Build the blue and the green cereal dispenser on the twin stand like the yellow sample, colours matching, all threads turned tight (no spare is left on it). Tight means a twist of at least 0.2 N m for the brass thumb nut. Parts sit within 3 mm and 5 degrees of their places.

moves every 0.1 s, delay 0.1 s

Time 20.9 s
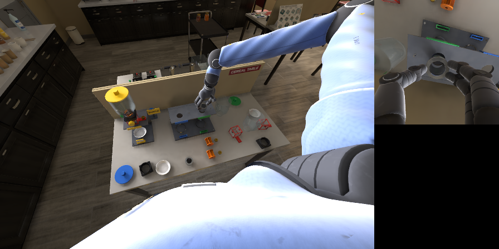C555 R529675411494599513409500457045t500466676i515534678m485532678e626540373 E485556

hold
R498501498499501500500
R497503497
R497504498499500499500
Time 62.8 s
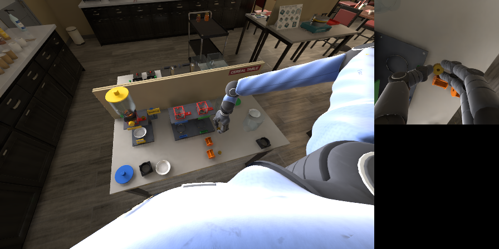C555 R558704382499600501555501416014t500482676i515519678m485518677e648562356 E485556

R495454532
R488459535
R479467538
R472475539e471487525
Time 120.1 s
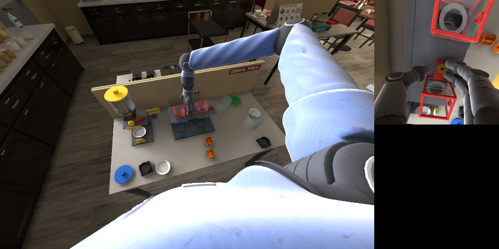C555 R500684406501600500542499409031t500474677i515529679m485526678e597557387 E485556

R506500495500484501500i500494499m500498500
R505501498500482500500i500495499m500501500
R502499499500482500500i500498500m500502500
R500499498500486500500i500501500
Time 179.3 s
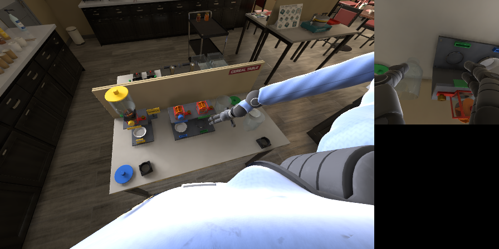C555 R564694396481589541407497463130t500423676i515575678m485575678e665548337 E485556

R549488518498498498500e536519446
R550488520e530519450
R549490520499500499500e522518456
R549490521500501500500e516511464
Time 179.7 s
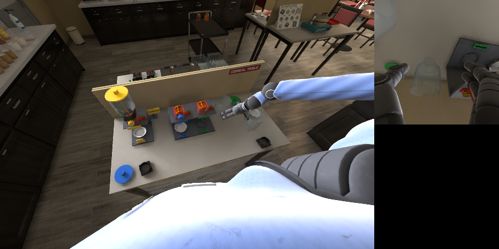C555 R582690404481590539408498461130t500423676i515575678m485575678e676554320 E485556

R550491522501502500500
R549492523503503501500
R548493523503503501500
R549495522504503501500
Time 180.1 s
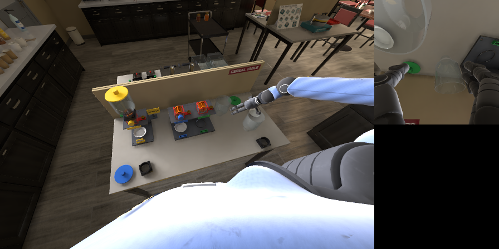C555 R606687415481589541407497464130t500423676i515575678m485575678e683557304 E485556

R549496523505504502500
R549499522505505502500
R548500522506505502500
R547503522507505502500
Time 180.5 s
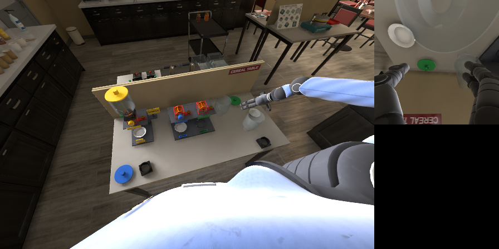C555 R625687424481586547405496469130t500423676i515575678m485575678e684558299 E485556

R547508521507505503500
R545516519507505503500
R541524517506506502500
R533534513506506502500
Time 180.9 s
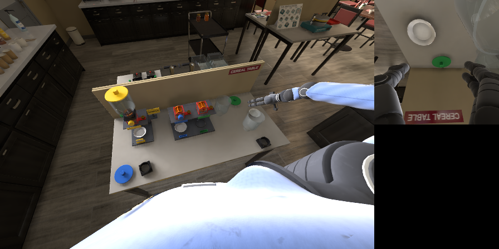C555 R645692433480581556403494475130t500423676i515575678m485575678e685558298 E485556

R525541510507505503500e489508532
R517546506507505502500e484511538
R510544504506504502500
R503537499504503501500
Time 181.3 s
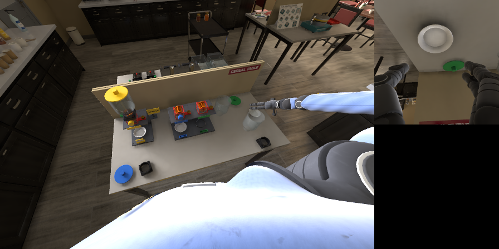C555 R655710438482575563402492481130t500423676i515575678m485575678e680561308 E485556

R500525497
R499512497e493512512
R498503498501501500500e496510507
hold
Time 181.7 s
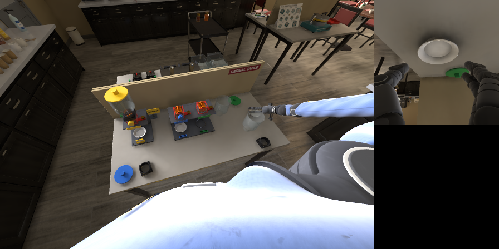C555 R656720438482573565402492483130t500423676i515575678m485575678e676566316 E485556

hold
hold
hold
hold
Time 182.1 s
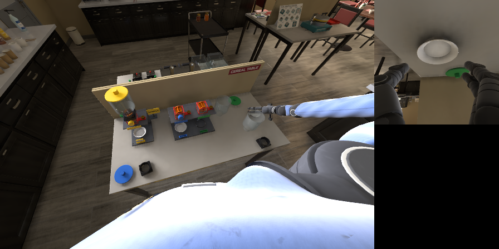C555 R656720438483573566402492483130t500423676i515575678m485575678e676567316 E485556

hold
R499497499
hold
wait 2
R498507498t500508500i500493500m500493500
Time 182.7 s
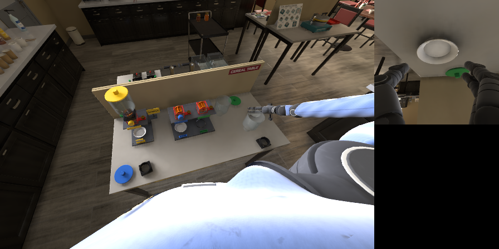C555 R656720438483573566402492483130t500423676i515575678m485575678e677567316 E485556

R497515496t500513500i500489500m500489500e493514510
R497517496i500489500m500489500e494518507
R499515497t500507500i500489500m500489500e495518504
Rt500504500i500496500m500495500e495512507
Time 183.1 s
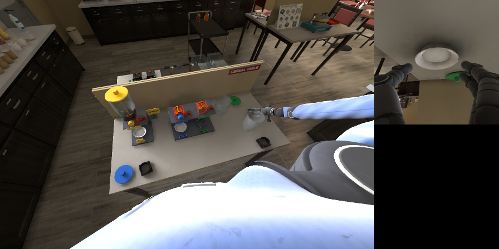C555 R655726437483573566402492483110t500433676i515566678m485566678e675571317 E485556

R499501498t500504500i500496500m500495500
Ri500500499m500500499
Rt500501501i500494500m500494500
Rt500510501i500487500m500488500
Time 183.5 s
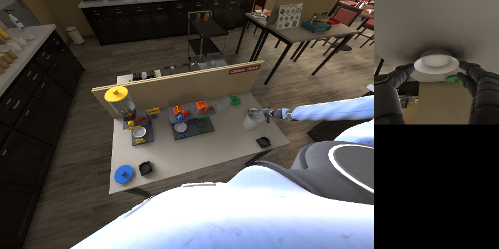C555 R655728437483573566402492483100t500438676i515561678m485560678e675572318 E485556

Rt500519500i500481500m500482500
Rt500519499m500485499
Ri500481499m500489499
Rt500511499i500483499m500498500
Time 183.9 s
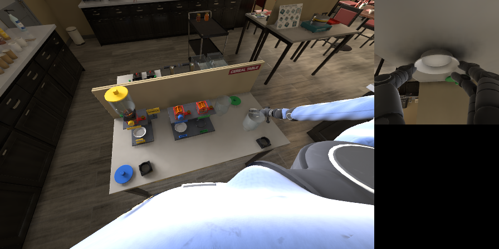C555 R655728437483573566402492483088t500441677i515559678m485544678e675572318 E485556

Rt500507500i500485500m500503501
Rt500504500i500487500m500507501
Rt500503500i500489500m500507500
R500496499t500501500i500491500m500506500
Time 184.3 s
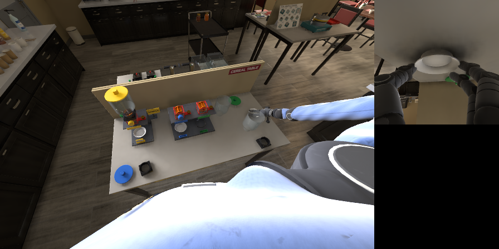C555 R655728437483573566402492483088t500441677i515559678m485544678e675572318 E485556

R500488499m500504500
R499477499t500502500i500493500m500503500
R498462499500499500500t500502500i500494500
R496452498498498500500m500502500
